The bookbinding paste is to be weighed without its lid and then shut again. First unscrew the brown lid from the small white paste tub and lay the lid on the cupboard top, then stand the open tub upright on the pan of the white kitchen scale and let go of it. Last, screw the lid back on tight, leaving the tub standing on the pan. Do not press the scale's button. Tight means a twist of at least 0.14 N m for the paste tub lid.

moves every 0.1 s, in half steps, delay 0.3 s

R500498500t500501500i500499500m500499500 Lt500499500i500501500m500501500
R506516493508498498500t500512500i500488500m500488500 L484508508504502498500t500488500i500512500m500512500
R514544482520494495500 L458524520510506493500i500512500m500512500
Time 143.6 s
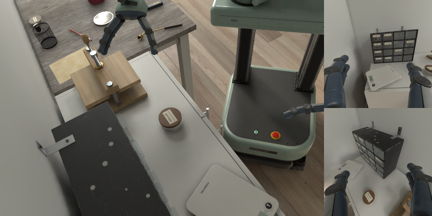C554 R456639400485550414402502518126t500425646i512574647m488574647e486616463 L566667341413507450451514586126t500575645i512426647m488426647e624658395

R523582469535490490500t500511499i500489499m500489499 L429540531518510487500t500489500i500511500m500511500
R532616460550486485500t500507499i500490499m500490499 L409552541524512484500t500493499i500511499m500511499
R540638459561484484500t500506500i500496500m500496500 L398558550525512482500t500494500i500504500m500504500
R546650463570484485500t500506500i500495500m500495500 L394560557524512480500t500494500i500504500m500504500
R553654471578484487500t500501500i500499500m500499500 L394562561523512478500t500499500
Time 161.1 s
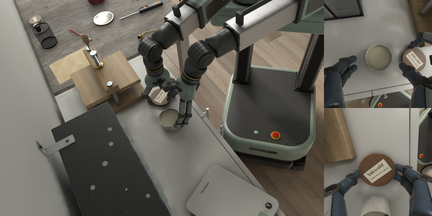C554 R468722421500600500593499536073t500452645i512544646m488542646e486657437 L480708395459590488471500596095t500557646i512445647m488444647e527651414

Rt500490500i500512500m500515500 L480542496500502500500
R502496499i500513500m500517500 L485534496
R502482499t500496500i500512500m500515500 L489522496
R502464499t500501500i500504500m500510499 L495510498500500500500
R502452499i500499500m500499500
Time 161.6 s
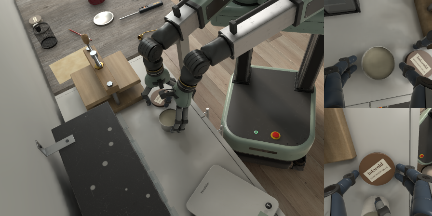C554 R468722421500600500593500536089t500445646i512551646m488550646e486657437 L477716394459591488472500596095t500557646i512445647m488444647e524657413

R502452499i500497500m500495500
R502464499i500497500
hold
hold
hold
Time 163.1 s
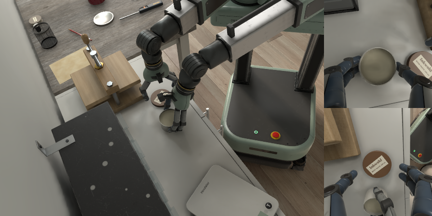C554 R468714421500600500593500536095t500444645i512556646m488556646e487651437 L476718394459591488472500596073t500547646i512456647m488456647e523660412

Lt500474498i500514498m500517498
Lt500466494i500521496m500524496
L502498499t500472495m500521497
Lt500474496
L502482499t500478497i500517498m500518498
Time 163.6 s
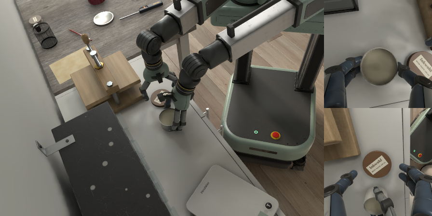C554 R468714421500600500593500536095t500444645i512556646m488556646e487651437 L476718394459591488472500596068t500546646i512461647m488460646e523660412

L502452499t500481498i500515498m500516498
L506430490500498500500t500483498
L517422474500496500500t500484498i500514498m500515498
L532436452500492500500t500485498
L546458430500486500500t500485499m500514499
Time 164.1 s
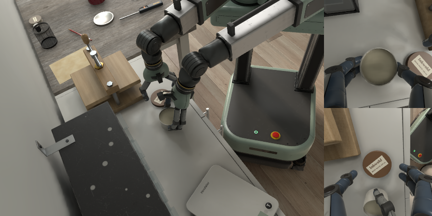C554 R468714421500600500593500536095t500444645i512556646m488556646e487651437 L476715394459591488472500596068t500545645i512460647m488459646e523658412

L558480413500484500500i500513499
L564492401500480500500m500513499
L566496396500480500500i500512499
L568498395500480500500i500512498
L570498394500480500500
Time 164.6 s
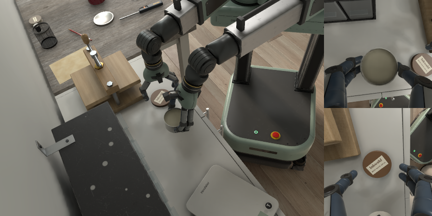C554 R468714421500600500593500536095t500444645i512556646m488556646e487651437 L483706383460591485466500594068t500546645i512461647m488460647e527649406

L570498394500480500500
L570498394500480500500
L568498395500480500500
L568498395500480500500
L569498397500480500500
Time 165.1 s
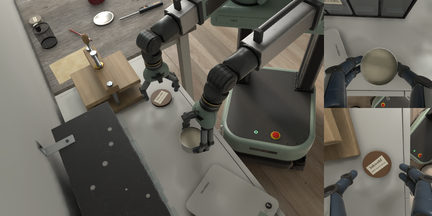C554 R468714421500600500593500536095t500444645i512556646m488556646e487651437 L495706363463591481454500589068t500546645i512461647m488460647e537649392

L567500398497480499500
L566500400497480499500
L556506416497484499500
L542516438500488500500
L527520463
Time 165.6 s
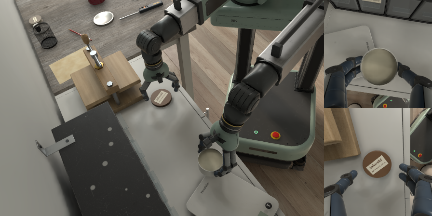C554 R468714421500600500593500536095t500444645i512556646m488556646e487651437 L508706343466591476443500582068t500546645i512461647m488460647e546650377

hold
hold
hold
hold
L500498500
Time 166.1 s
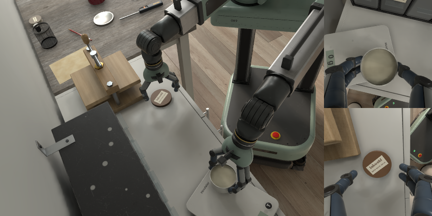C554 R468714421500600500593500536095t500444645i512556646m488556646e487651437 L515709333467591474437500578068t500546645i512461647m488460647e551652369

hold
hold
L500508500
L503518501
L503524501
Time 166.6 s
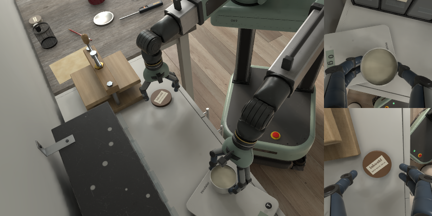C554 R468714421500600500593500536095t500444645i512556646m488556646e487651437 L515710333467591474437500578068t500546645i512461647m488460647e551652368

L502522499
L500514500
hold
hold
hold
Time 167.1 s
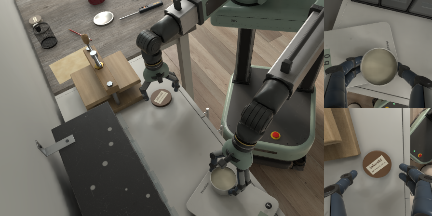C554 R468714421500600500593500536095t500444645i512556646m488556646e487651437 L515713333467591474437500578068t500546645i512461647m488460647e551655368

Lt500492500i500506500m500507500
Lt500501500i500500501m500501500
Lt500502500i500498500m500498500
L502502499t500504500i500496500m500496500
Lt500510500i500486499m500487500
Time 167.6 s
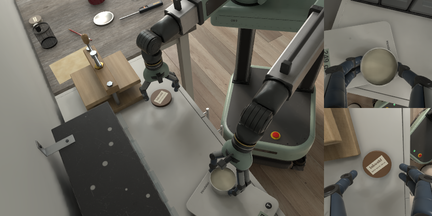C554 R468714421500600500593500536095t500444645i512556646m488556646e487651437 L515714333467591473437500578069t500547645i512461647m488460647e551656369

L502500499m500487500
Lt500503500i500491500m500492500
Li500497500
hold
hold
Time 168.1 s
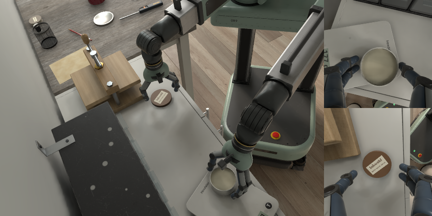C554 R468714421500600500593500536095t500444645i512556646m488556646e487651437 L515714333467591474437500578091t500556646i512448647m488448647e551656368

L504486505
L511466510
L518446516
L522436518
L518442516
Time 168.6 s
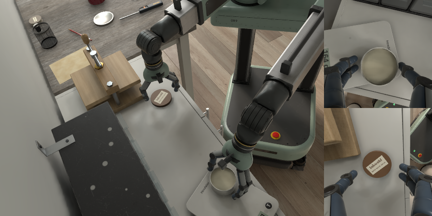C554 R468714421500600500593500536095t500444645i512556646m488556646e487651437 L515713333467591474437500578090t500554646i512447647m488447647e551656368

L514462511
hold
L504492503
hold
hold
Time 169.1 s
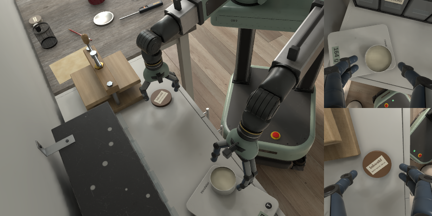C554 R468714421500600500593500536095t500444645i512556646m488556646e487651437 L518704336467591473437500578090t500554646i512447647m488447647e554648372

hold
hold
R496518506500502500500 L510502506494500507500
R494536511500504500500 L519504513487500515500
R493548512 L531510523481500525500
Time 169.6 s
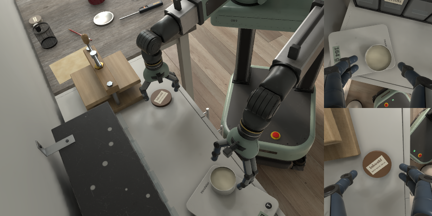C554 R468714421500600500593500536095t500444645i512556646m488556646e487651437 L518704337467591474437500578090t500554646i512447647m488447647e554647372

R495544509 L537510527478500528500
R500530504 L530508521482500524500
R501516502 L519504513
hold
hold
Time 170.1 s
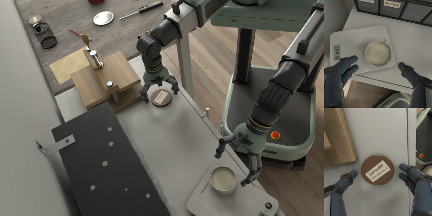C554 R467721423500600500594500535095t500444645i512555646m488556646e486657438 L522705340456583465437500578090t500554646i512447647m488447647e565653381

hold
hold
Rt500510500i500487500m500487500
hold
Ri500487500m500487500
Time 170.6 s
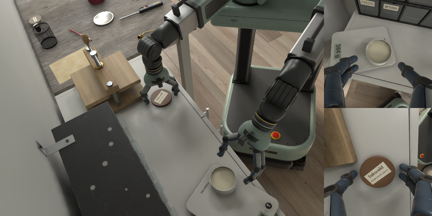C554 R467722423500600500594500534095t500444645i512556646m488556646e486657438 L523705341454580463437500578090t500554646i512447647m488447647e567654383

Rt500507500i500494500m500494500
Rt500495500i500499500m500499500
Rt500506500i500492500m500491500
Rt500518499i500483499m500483499
Rt500527497i500477498m500477498
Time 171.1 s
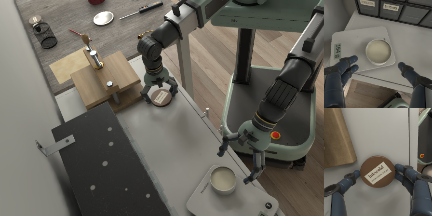C554 R467722423500600500594500534077t500451645i512545646m488545646e486657438 L523705341454581463437500578090t500554646i512447647m488447647e567654383

R499484498i500479498 L507502506494500505500
R499454498t500527496i500477497m500476497 L518506514487500515500
R500420496t500525497i500479497m500478497 L527514520481500525500
R506392493t500523497i500481497m500480497 L528522522477500531500
R517392474497496504500t500522498i500482498m500481498 L524526518475500532500
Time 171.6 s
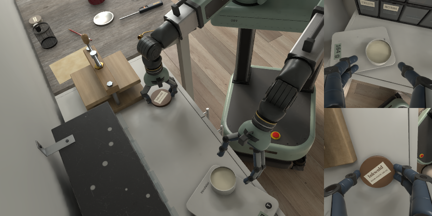C554 R467721423500600500594499534073t500452646i512542646m488542646e486657438 L524705341453580462437500578090t500554646i512447647m488447647e567654383

R532412445494488505500t500521498i500483498m500482498 L516532510477500531500
R548442415489480510500t500520498 L511530504479500525500
R561466394485474511500i500484498m500483498 L507528501483498521500
R569480379484470512500t500519498 L504520500487498515500
R571488374484468512500
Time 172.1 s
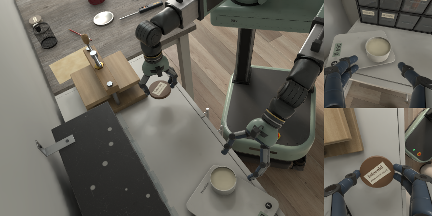C554 R469704418498600498593502537073t500451645i512542646m488542646e488644437 L527710344439563452438500578090t500554646i512447647m488447647e578664392

R574490370484468512500
R574492370483468515500t500519499m500484499
R574492370484470512500i500485499
R574494370487470510500
R573494368494470505500t500518499m500484498
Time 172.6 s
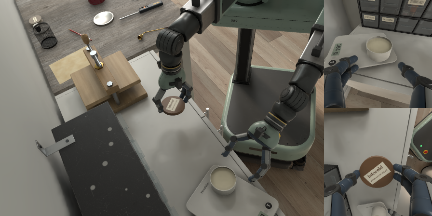C554 R483700393491599487582515555074t500451645i512541646m488542646e503641421 L528713344435555447437500578090t500554646i512447647m488447647e581672396

R573496368499468503500
R572498367503468501500
R573498368504468500500
R571498369504468500500
R569498370504470498500
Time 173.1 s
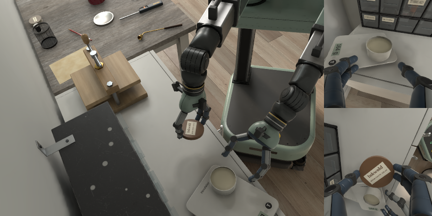C554 R495700370490598481570521568074t500451645i512541647m488542647e512641407 L528713344435555447437500578090t500554646i512447647m488447647e582672396

R565498376504470498500
R562500387504474498500
R550504410504478498500
R536514436502484499500
R521518461
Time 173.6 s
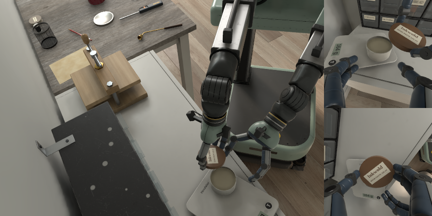C554 R508700346494598482555518582074t500451645i512541647m488542647e519640383 L528713344435555447437500578090t500554646i512447647m488447647e581672396

hold
R506508493
hold
hold
R500498500
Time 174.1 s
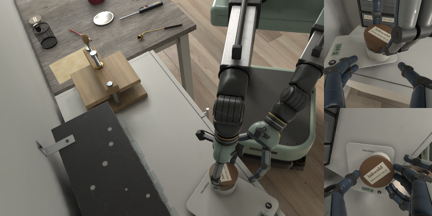C554 R514702335495599483548517586074t500451645i512541647m488542647e523642370 L528713344435555447437500578090t500554646i512447647m488447647e581672396

hold
hold
hold
hold
R498498501
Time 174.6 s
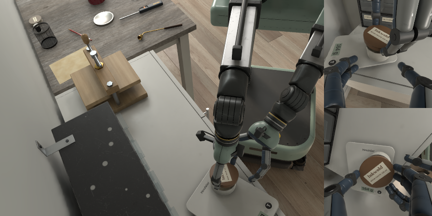C554 R514703335496598483548517586074t500451645i512541647m488542647e524643370 L528713344435555447437500578090t500554646i512447647m488447647e582672395

hold
hold
R499510503
R500522504
R501526506
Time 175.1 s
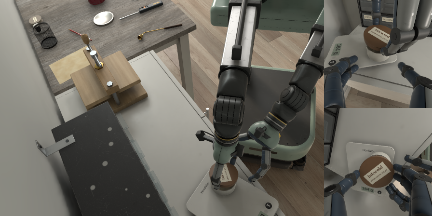C554 R514703335496598483548517586074t500451645i512541647m488542647e523643370 L528713344435555447437500578090t500554646i512447647m488447647e581672396

R500522504
R499512498
R498504492
R498500490
R497500488502500499500
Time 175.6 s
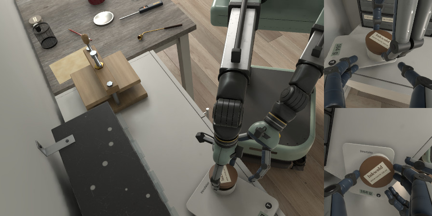C554 R514706336496598483548517586074t500451645i512541647m488542647e523645370 L528713344435555447437500578090t500554646i512447647m488447647e581672396

R498502490508500498500
R498504490514500498500
R498506490520500495500
R498508492522500494500
R499508494522500494500
